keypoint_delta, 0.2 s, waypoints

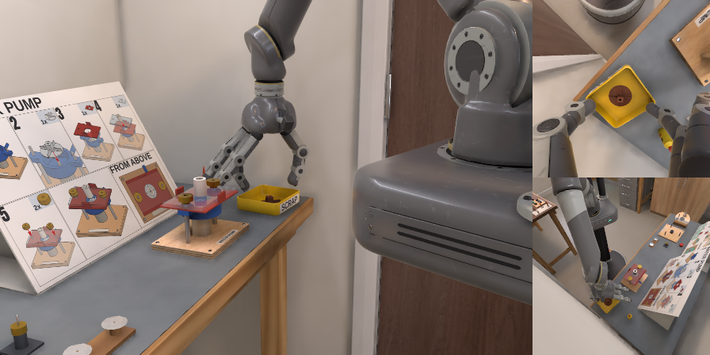R 1 309 1088, -2 100 4, -94 0 -33, 85, tips 0 -55 175, 30 122 160, 0 53 178, -30 123 158. Base. Camera 1192, 0 27 96, 100 1 0

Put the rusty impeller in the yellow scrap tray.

R512471479490499525481494522t500498500i500504496m500503501r500501499 B500500500
